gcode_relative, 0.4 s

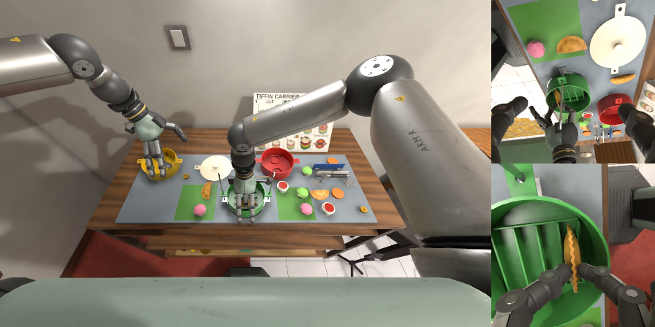R 422 -2 94, -15 -5 -99, -99 2 15, 4, tips 0 -11 145, 23 89 139, 0 11 146, -23 89 139. L 509 236 282, -4 -37 -93, 97 -25 6, 96, tips 0 58 145, 23 -102 129, 0 -56 147, -23 -101 131. Base. Head 0 52. Camera 131 2 699, 61 0 -79, 0 -100 0

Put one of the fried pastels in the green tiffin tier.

T1 G91 G1 X0.3 Y0.9 Z-9.5 A0.0 B0.0 C0.0 S0.0
T2 G91 G1 X0.0 Y0.0 Z0.0 A0.0 B0.0 C0.0 S96.6
